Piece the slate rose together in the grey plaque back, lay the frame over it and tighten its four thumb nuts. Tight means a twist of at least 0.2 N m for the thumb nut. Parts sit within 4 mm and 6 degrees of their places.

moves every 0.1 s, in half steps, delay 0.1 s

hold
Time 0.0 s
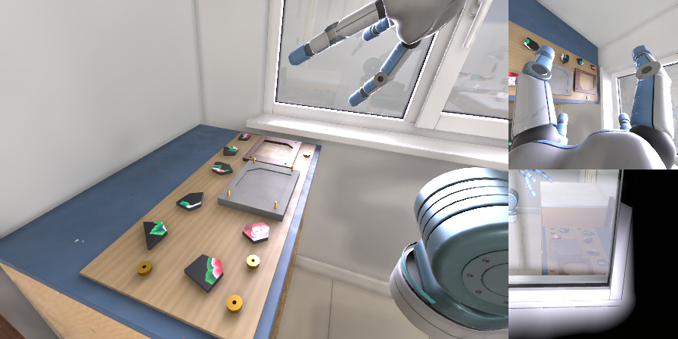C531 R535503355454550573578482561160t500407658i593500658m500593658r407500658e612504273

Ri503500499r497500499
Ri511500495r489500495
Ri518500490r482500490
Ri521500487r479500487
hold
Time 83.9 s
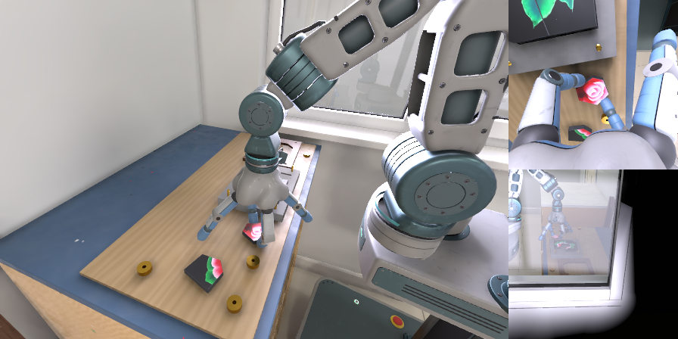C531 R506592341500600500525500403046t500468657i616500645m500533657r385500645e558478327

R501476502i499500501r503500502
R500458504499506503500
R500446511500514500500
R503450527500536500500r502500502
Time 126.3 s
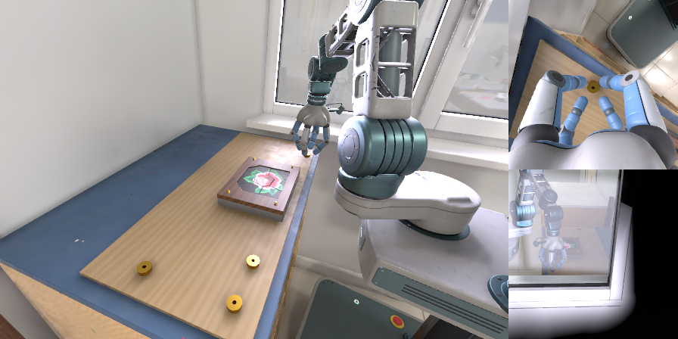C531 R552587437500600500447500415038t500472657i528500657m500528657r472500657e557484376

R499510498
R500512500
R500512500
R500512500
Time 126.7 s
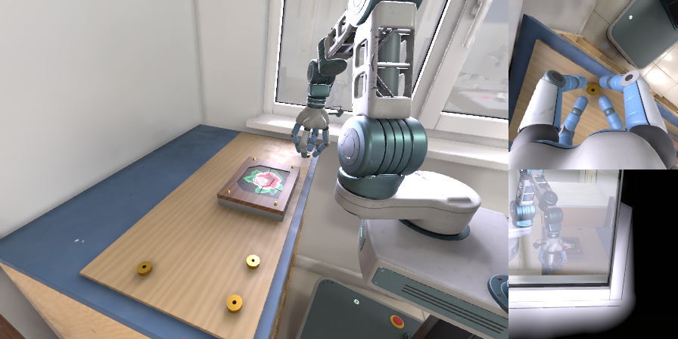C531 R552590436500600500447500415038t500472657i528500657m500528657r472500657e557484377

R500510500
R500506500
hold
R500500500
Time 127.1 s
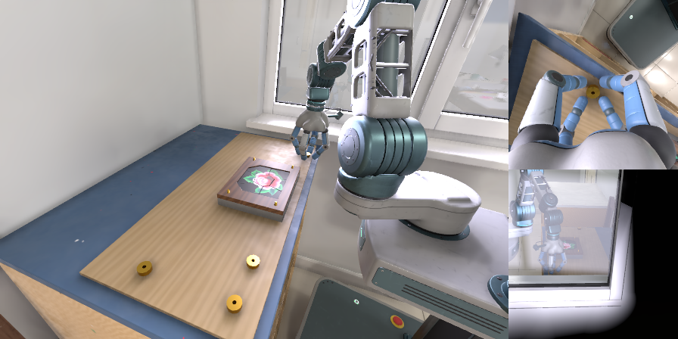C531 R552592436500600500447500415038t500472657i528500657m500528657r472500657e557485378

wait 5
R500500500499500498500t500509500i495500500m500491500r509500500
R498502501t500510500m500490500
R499502503t500505500i495500500m500495500r505500500
Rt500499500i495500500m500495500r504500500
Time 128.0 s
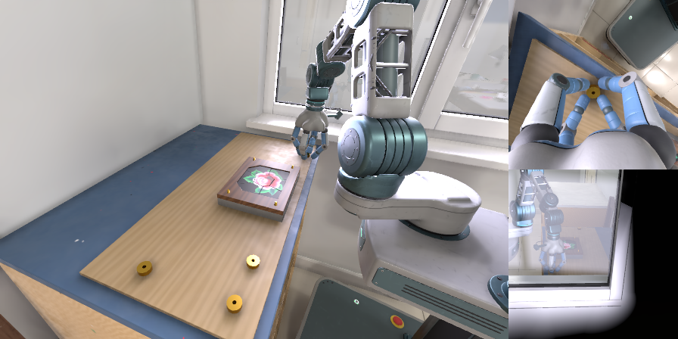C531 R552591436500600499448500415024t500480657i524500657m500523658r479500657e557485378

Ri495500500
Rt500503499i498500499m500495498r503500499
Rt500507497i494500496m500491495r507500496
R501502502t500509496i489500494m500487493r512500494
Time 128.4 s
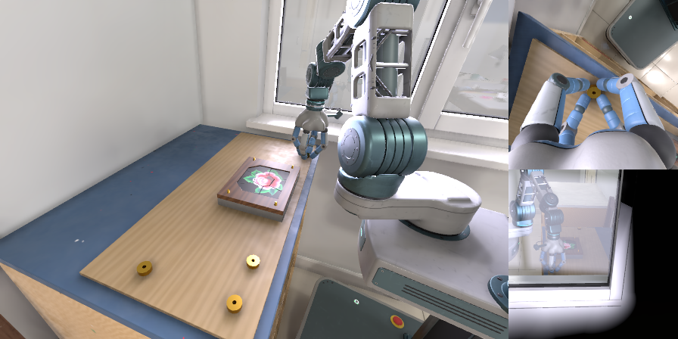C531 R552592436500600499448500415022t500480657i522500657m500521658r481500657e557485378

R500490500t500507497
R499476498
R498454496500498500500
R494442487500494500500
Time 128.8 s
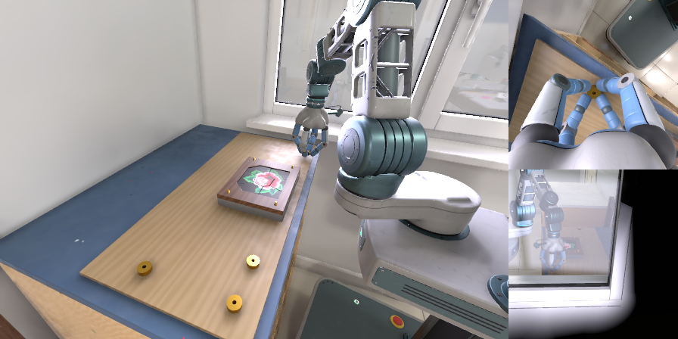C531 R552587436501600500448500415020t500481656i521500657m500521657r481500657e557483375

R481444463500482500500
R464456435500470500500
R450474409500460500500
R442490392500454500500
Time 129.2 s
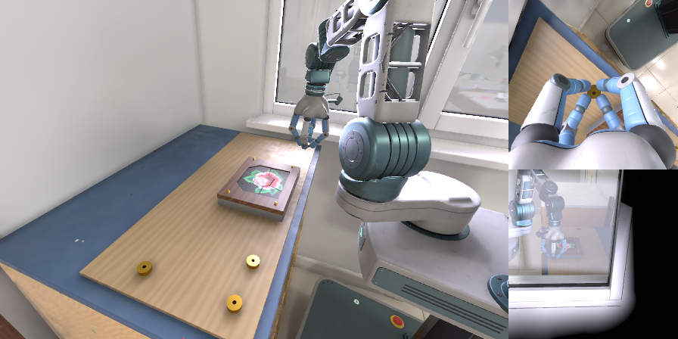C531 R545577424500600501466501406020t500481656i521500657m500521657r481500657e557480360

R441504390497452499500
R447512399497454499500
R461512428498466501500
R477510455498480501500
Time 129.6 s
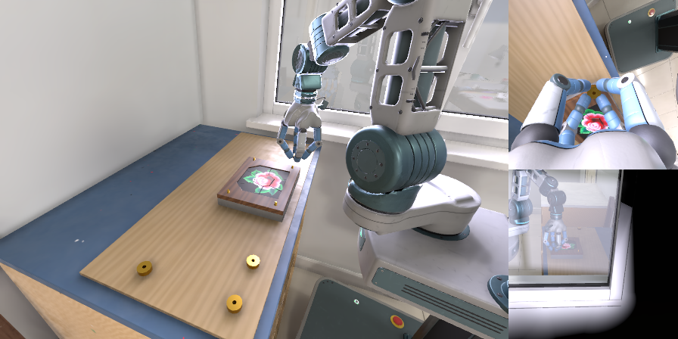C531 R535579405501600500494500400020t500481656i521500657m500521657r481500657e558478347

R489506481
R496502495500498500500
hold
hold
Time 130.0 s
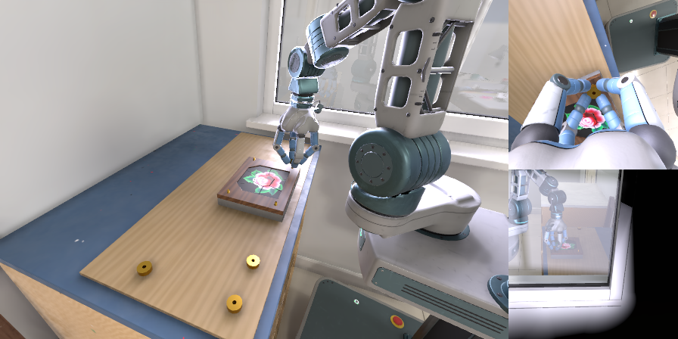C531 R533580401501600500500500400020t500481656i521500657m500521657r481500657e558478344

hold
R498502501
R498506501
R500510500
R500512500
R500512500
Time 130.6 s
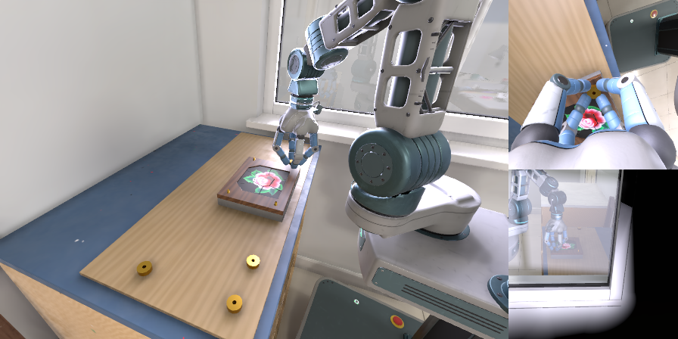C531 R533581401501600500500500400020t500481656i521500657m500521657r481500657e558478345

R500508500
R502504499
R500500500
hold
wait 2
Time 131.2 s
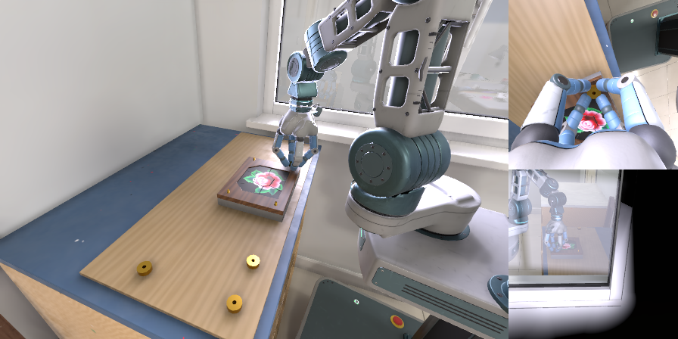C531 R533582401501600500500500400020t500481656i521500656m500520657r481500657e557478345

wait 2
R502500499500548500500
R502500499500596500500
R502502499499616503500
R502502499499618503500t500507497i491501496m501490496
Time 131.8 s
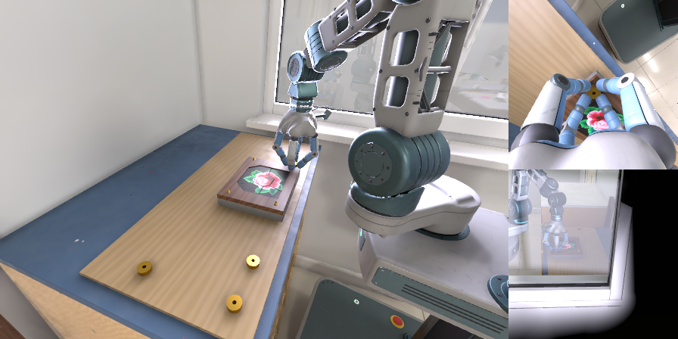C531 R533582401500600500448500415020t500481656i521500656m500520657r481500657e558478345

R502500499500618500500
R502502499499618498500
R501502497498618501500
R501502497498618501500
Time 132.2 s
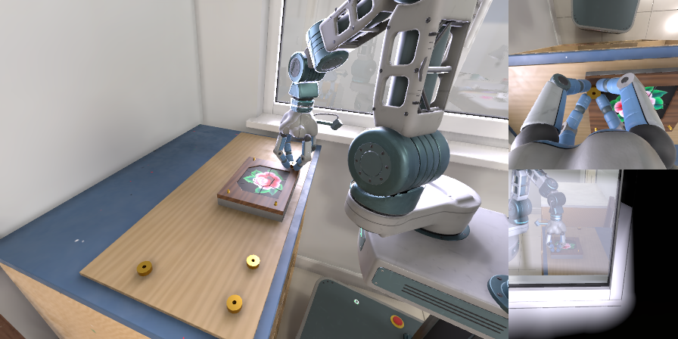C531 R533582401500600500401500485020t500481656i521500656m500521657r481500657e558478345

R499502498498618501500
R499502498500618500500
R499502498500618500500
R499502498498618501500
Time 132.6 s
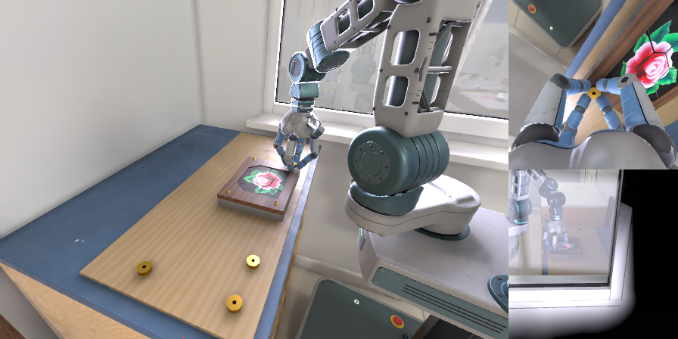C531 R533582401500600500424500565020t500481656i521500656m500521657r481500657e558478345

R499502498498618501500
R499502498500618500500
R497502499500618500500
R498502501500618500500
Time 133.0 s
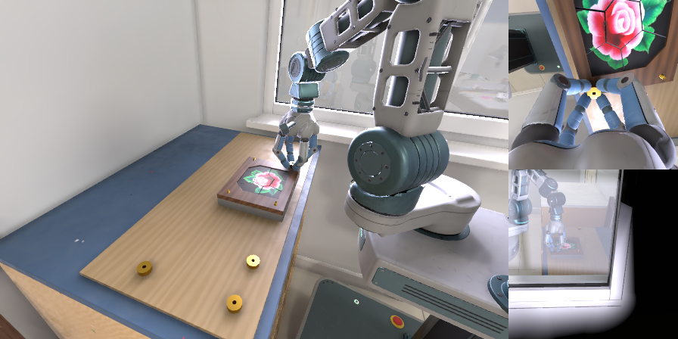C531 R533582400500600500500500600020t500482656i521500656m500521657r481500657e558478345

R498502501498618501500
R498502501500618500500
R498502501500618500500i491501496m501489495r511501495
R498502501500618500500
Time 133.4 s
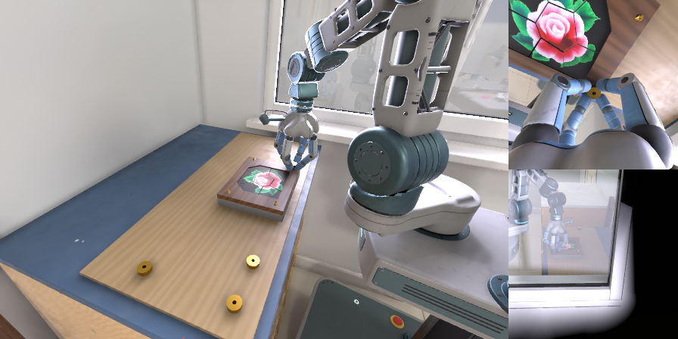C531 R533582400500600500576500565020t500482656i521500656m500521657r481500657e558478345

R501502502501618502500i491501496m501489495r511501495
R501502502501618502500i491501496m501489495r511501495
R501502502500618500500i491501496m501489495r511501495
R501502502500618500500i491501496m501489495r511501495
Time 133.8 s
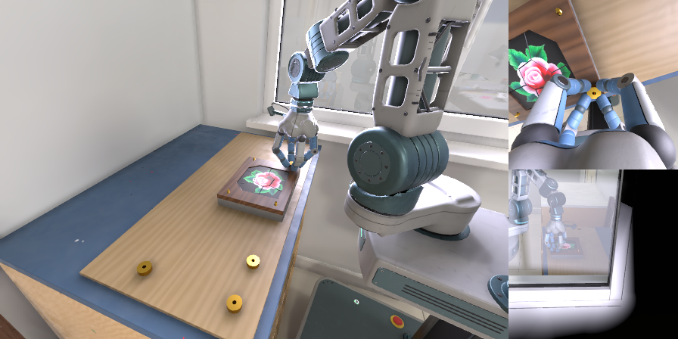C531 R533582400500600500600500495020t500481656i521500656m500521657r481500657e558478345

R501502502500618500500i491501496m501489495r511501495
R501502502500610500500i491501496m501489495r511501495
R501502502500570500500i491502496m501489495r511501495
R500502500500528500500i491502496m501489495r511502495
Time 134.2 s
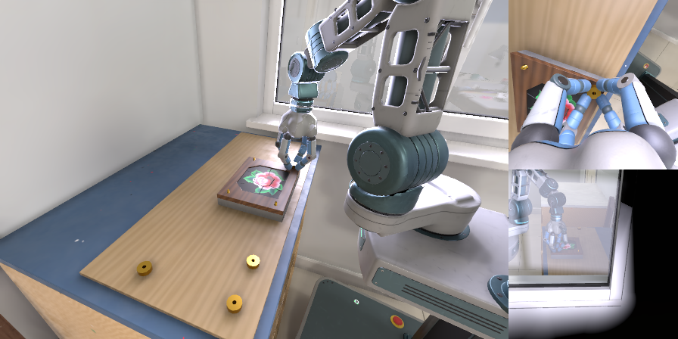C531 R533582401500600500566500425020t500481656i521500656m500521657r481500657e558478345

Ri491502496m501489495r511502495
Ri491502496m501489495r511502495
Rt500505497i493501497m501492496r508501496
R502500499500496500500t500502499i498500499m500497499r503500499
R502500499500488500500t500499500i501500500m500501500r499500500
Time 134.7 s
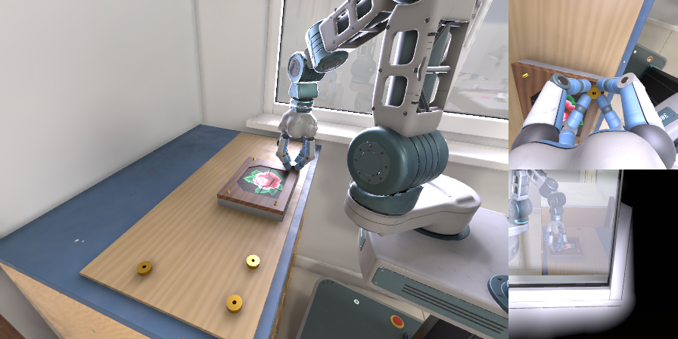C531 R533582401500600500562500421021t500481656i521500657m500521657r481500657e558478345

R502500499500448500500t500497500i503500500m500503500r497500500
R502500499500406500500i503500500m500503500r497500500
R500500500500384500500
R501498502500378500500i499500500
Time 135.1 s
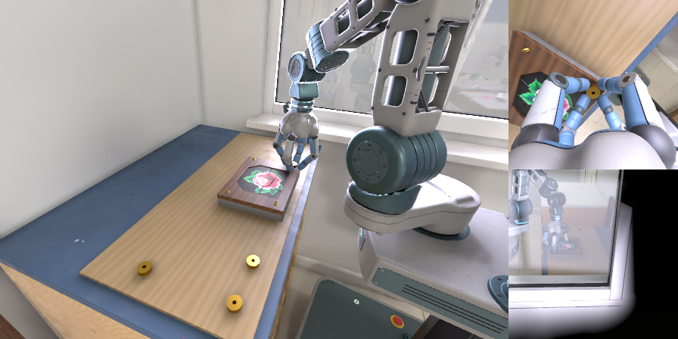C531 R533582400500600500595500467027t500478656i524500657m500524657r478500657e558478345

R501498502500378500500t500499500i499500500r498500500
R500500500500380500500t500498501i500500501m500501500r498500500e498504496
R500500500500380500500t500498501i501500501r498500500
R500500500500380500500t500498501i502500500
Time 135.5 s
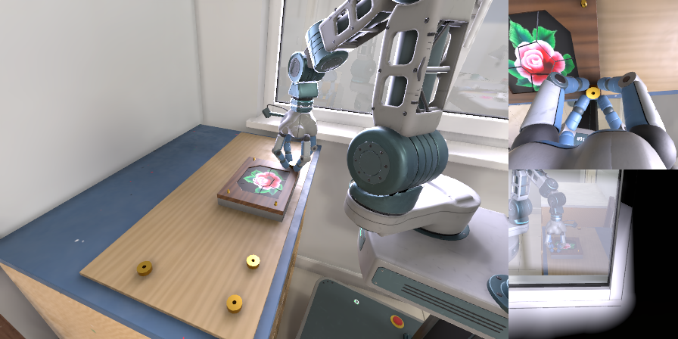C531 R533582400500600499585500553029t500476657i524500657m500525657r476500657e558478345

R499500503501380502500i501500500r499500500
R500500500501380502500
R501500497500378500500t500499500
R500500500502378499500
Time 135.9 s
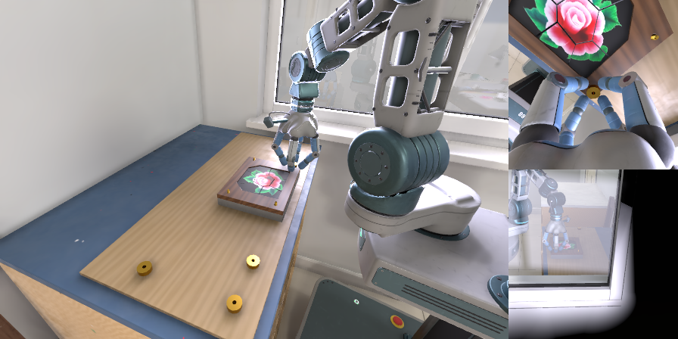C531 R533582400500600500513500599031t500475657i525500657m500525657r475500657e558478345

R499500503500380500500
R500500500500380500500
R500500500500380500500
R500500500500380500500
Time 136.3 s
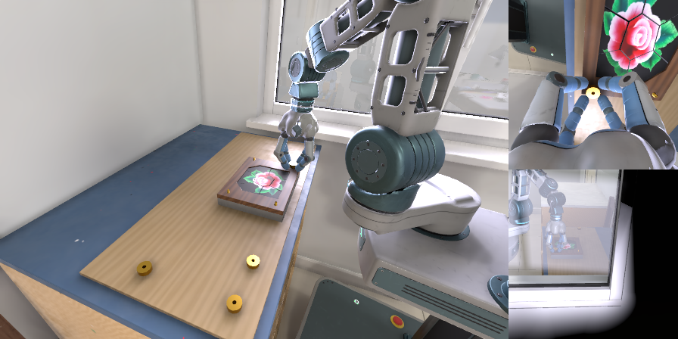C531 R533582401499600500432500573031t500474657i525500657m500525657r475500657e558478345

R500500500500380500500
R500500500502380499500
R500500500502378499500e498504495
R500500500500378500500
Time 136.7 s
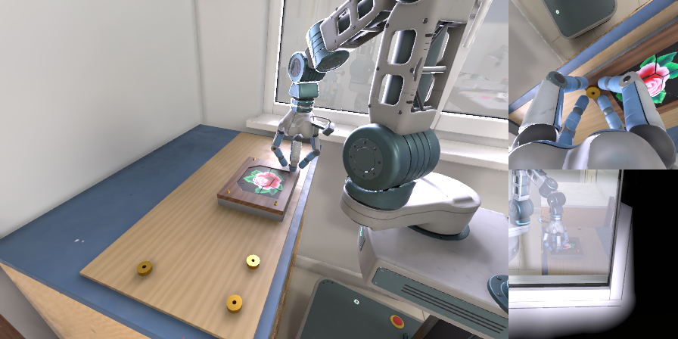C531 R533582401500600500400500504031t500474657i525500657m500525657r475500657e558478345

R502500499500380500500
R501500502502380499500
R500500500502380499500
R499500498500380500500
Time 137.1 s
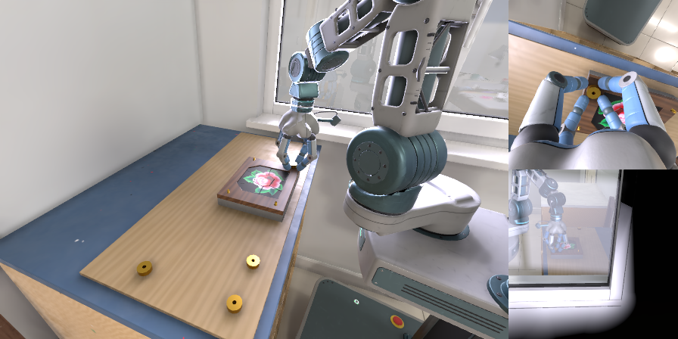C531 R533582400500600500442500418031t500474657i525500657m500525657r475500657e558478345

R500500500500380500500
R501500502500388500500
R500500500500428500500
R500500500500472500500
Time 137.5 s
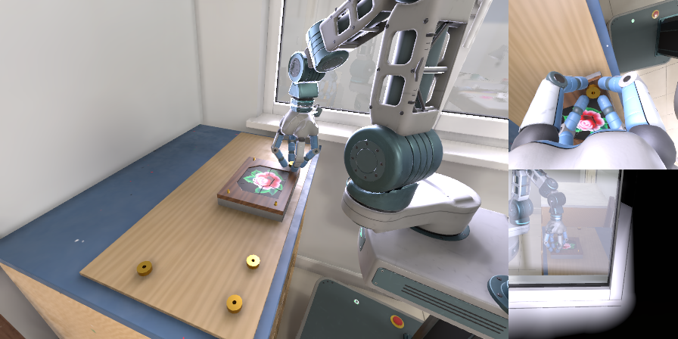C531 R533582401500600499513499401031t500474657i525500657m500525657r475500657e558478346

hold
hold
R500500500500504500500t500505500i495500500m500496500r504500500
hold
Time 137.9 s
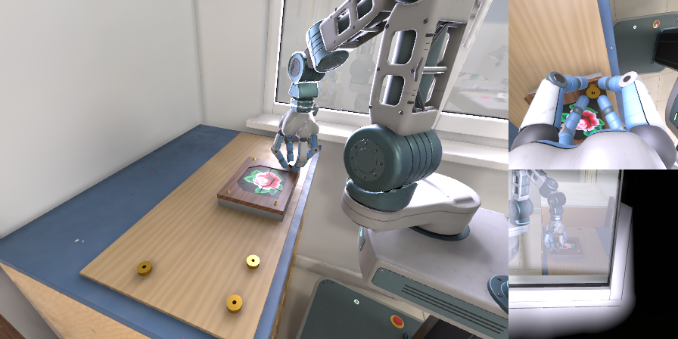C531 R533582401500600500514500401030t500476657i524500657m500524657r476500657e558478346

R500500500500504500500t500505500i495500500m500496500r504500500
R500500500500512500500t500501500i499500500m500499500r501500500
R500500500500552500500t500503498i495500497m500496498r504500498
R500500500500594500500t500504498i493500497m500494497r506500497
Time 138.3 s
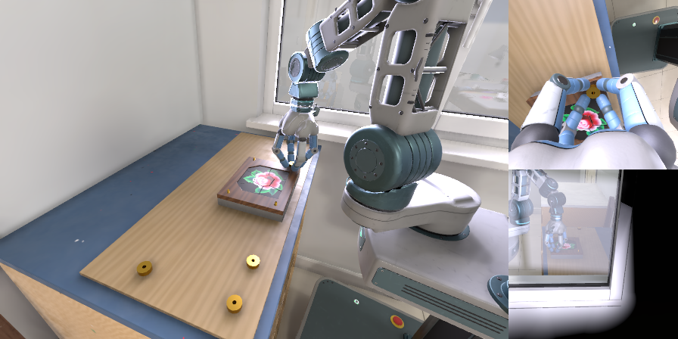C531 R533582401500600500497500400023t500479657i521500657m500521657r479500657e558478346

R500500500500616500500t500504498i493500497m500494497r506500497
R500500500500620500500t500504498i492500497m500493497r507500497
R500500500500622500500t500505498i491500496m500492497r508500497
R500500500500622500500t500506497i490500495m500491496r509500496
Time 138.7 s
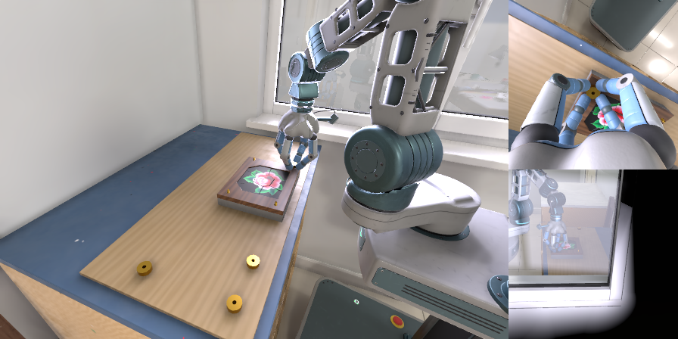C531 R533582401500600500422500437021t500480657i520500657m500520656r480500656e558478345

R500500500498622501500
R500500500498620501500
R500500500500620500500
R500500500500620500500
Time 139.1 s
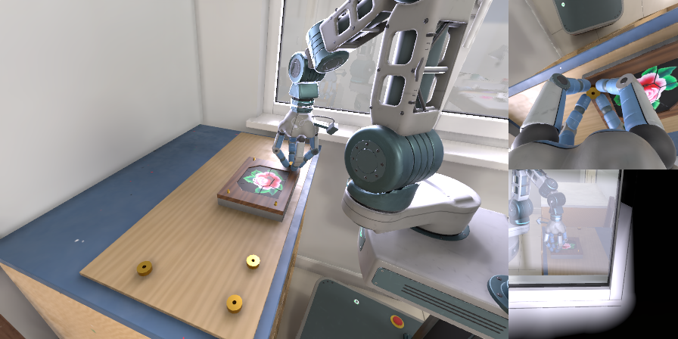C531 R533583401500600500402500520020t500480656i520500657m500520656r480500656e558478345

R500500500498620501500
R500500500498620501500
R500500500500622500500
R500500500500622500500
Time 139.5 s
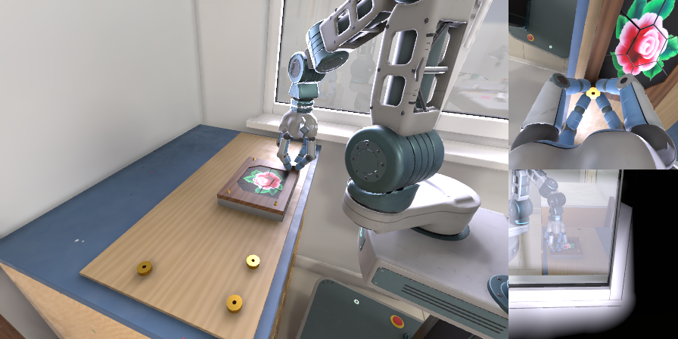C531 R533583401500600500454500589020t500480656i519500657m500520656r480500656e558478345

R500500500500620500500
R500500500498620501500
R500500500498620501500
R500500500500622500500
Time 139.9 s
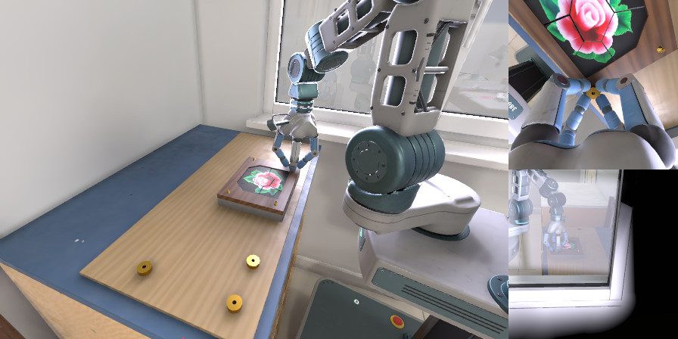C531 R533583401500600499539501592020t500480656i519500656m500520656r480500656e558478346

R500500500500622500500
R500500500500620500500
R500500500500620500500
R500500500500620500500
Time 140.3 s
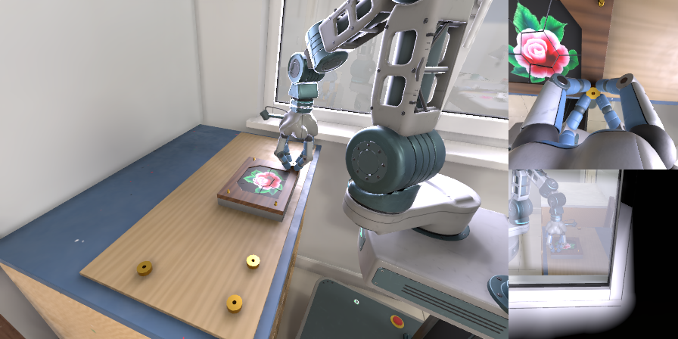C531 R533583401500600500596500528020t500480656i520500657m500520656r480500656e558478346

R500500500500622500500
R500500500500622500500
R500500500500620500500
R500500500500612500500
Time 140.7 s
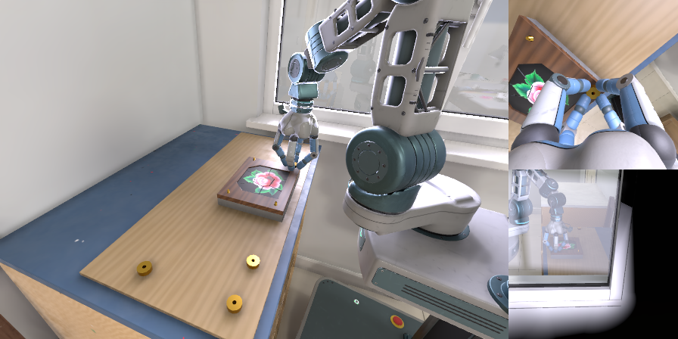C531 R533583401500600499588500453020t500480656i520500657m500520656r480500656e558478346

R500500500500572500500
R500500500500528500500
hold
Rt500502499i494500497m500494497r506500497
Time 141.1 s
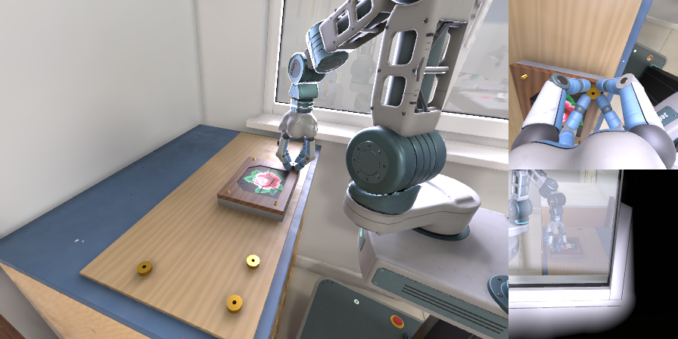C531 R533583401500600499560500420021t500480656i520500657m500520656r480500656e558478346

Ri495500498m500496498r504500498
R500498500500498500500t500501499i498500499m500499499r501500499
R500498500500488500500t500499500i501500500m500501500r499500500
R500498500500448500500t500498500i503500500m500503500r497500500
R500498500500406500500t500498500m500502500r498500500
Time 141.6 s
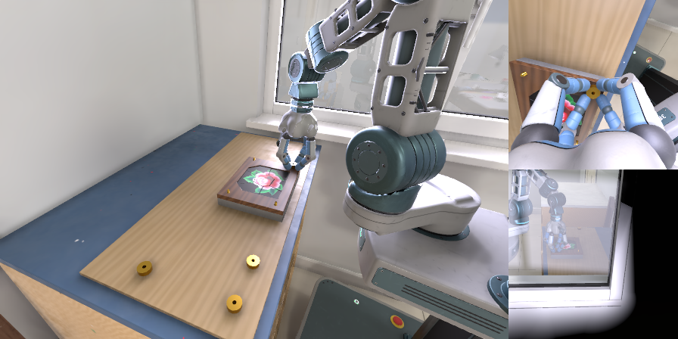C531 R533583401500600499566500425023t500479656i521500657m500521657r479500656e558478346

R500498500500384500500
R500500500501380502500i501500500m500501500
R500500500501378502500t500499500i502500500m500502500r498500500
R500500500500378500500t500498501m500502501r498500501e498504495
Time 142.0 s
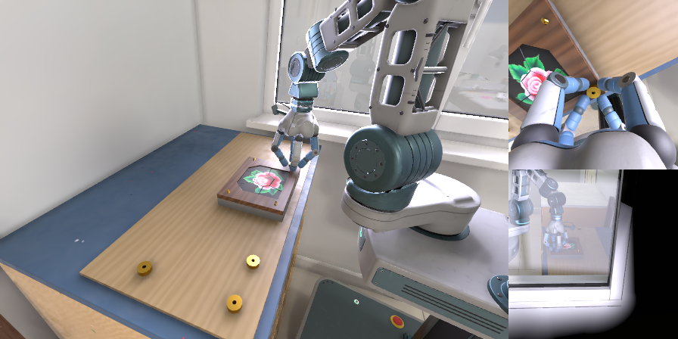C531 R533582401500600500600501510027t500477656i524500657m500523657r477500656e558478346

R500500500500380500500t500498501r498500501
R501500497502380499500i501500501
R501500502502380499500m500501500
R500500500500380500500t500499500
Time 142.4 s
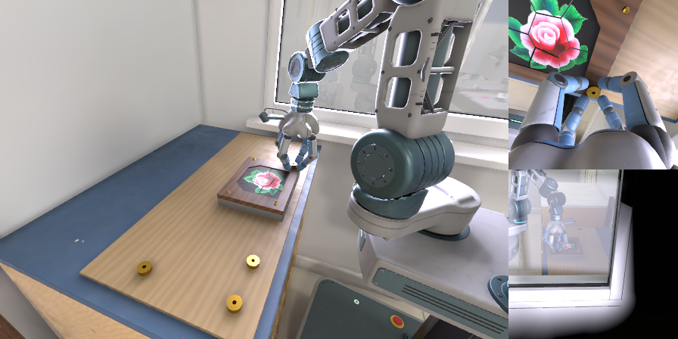C531 R533582401500600500555500583031t500475657i525500657m500525657r475500657e558478345

R500500500500380500500
R501500502500380500500
R500500500500380500500
R499500498500378500500
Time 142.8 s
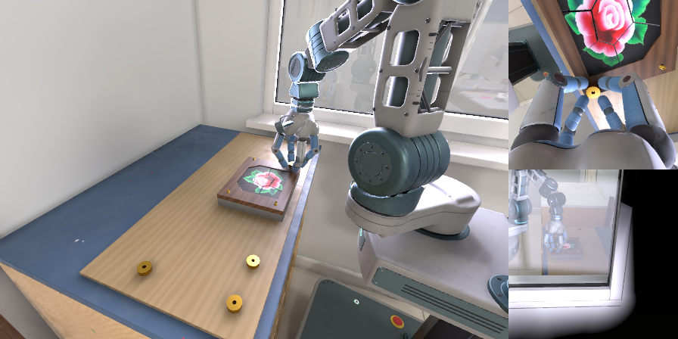C531 R533582401500600500471500596032t500474657i525500658m500526657r475500657e558478345

R500500500500378500500
R501500502500380500500
R500500500500380500500
R500500500502380499500
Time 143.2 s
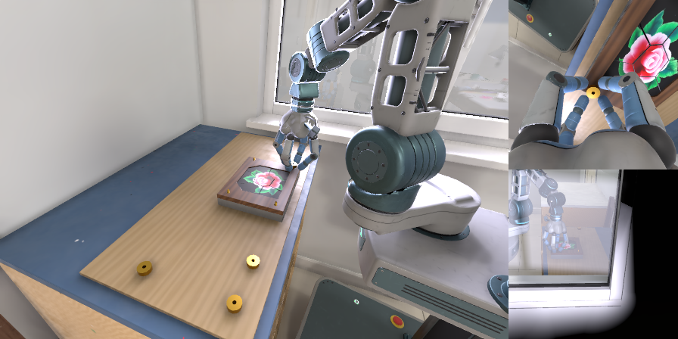C531 R533582401499600500412500548032t500474657i525500658m500526657r475500657e558478345

R500500500502380499500
R500500500500380500500
R500500500500380500500
R500500500500378500500e497504497
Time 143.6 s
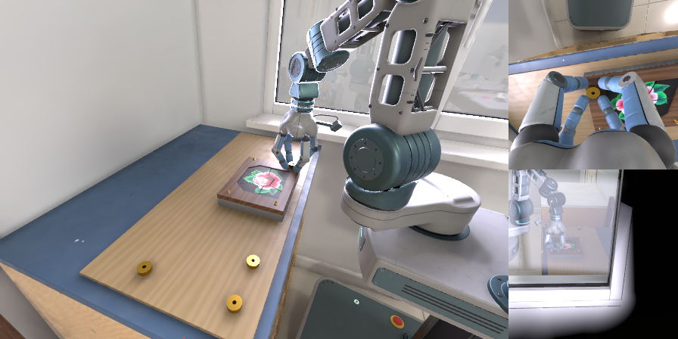C531 R533582401499600500412499453032t500474657i525500658m500526657r475500657e558478346

R500500500502378499500
R501500497502380499500
R499500503502380499500
R501500502500388500500
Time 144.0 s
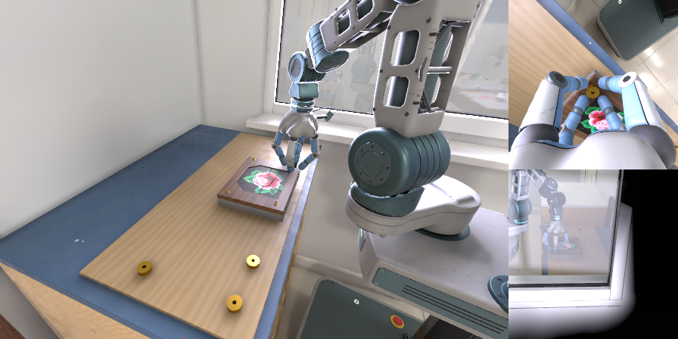C531 R533582401500600500481500402032t500474657i525500658m500526657r475500657e558478345

R502500499500428500500
hold
hold
hold
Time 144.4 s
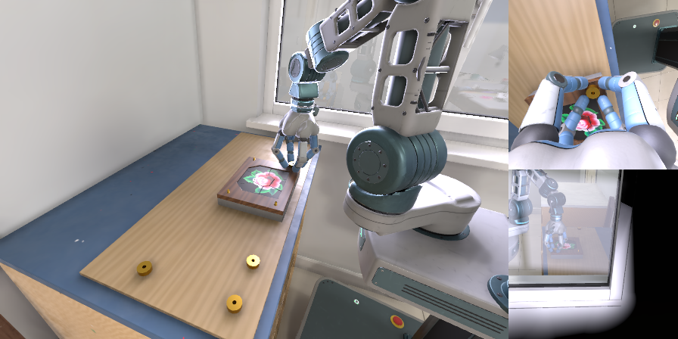C531 R533582401500600500513500401032t500474657i525500658m500526657r475500657e558478345

Rt500504500i494500500m500496500r505500500
R498500501500504500500
Rt500504500i494500500m500496500r505500500
R500500500500512500500t500504500m500495500r503500500
R500500500500552500500t500502499i495500497m500497498r504500498
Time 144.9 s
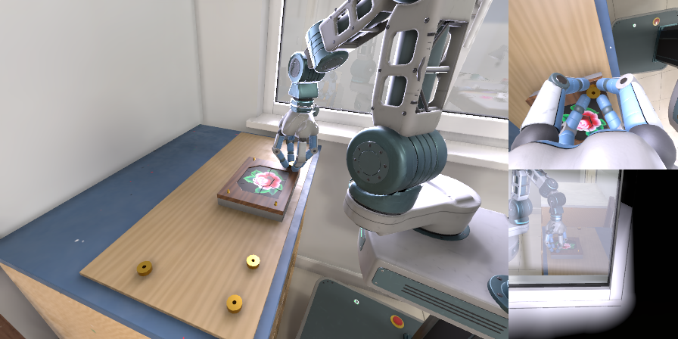C531 R533582401500600500510500401024t500479657i521500658m500522657r479500658e558478345

R500500500500594500500t500504498i490500495m500493496r508500496
R500500500500616500500t500504497m500493496r509500495
R500500500500620500500i490500495m500492496r509500495
R500500500500622500500t500505497i488500494m500492496r510500495
